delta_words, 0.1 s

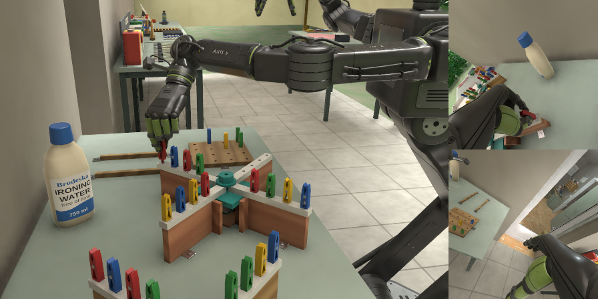R 177 80 1442, 0 100 0, -100 0 1, 96, tips 15 -12 123, 21 106 124, 4 106 125, -13 107 122, -28 104 102. L -140 333 848, 1 100 -4, 44 3 90, 0, tips 19 -36 124, 19 -56 125, 7 -45 63, -10 -43 56, -22 -41 51. Base. Camera 464, 0 38 93, 100 0 0

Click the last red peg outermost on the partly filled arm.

R left 1 down 1 tipaway 0t500500500 L right 1 down 6 away 1 tipaway 0 open 1t503482493i500518492m500500500r500500500l500500500 B500500500
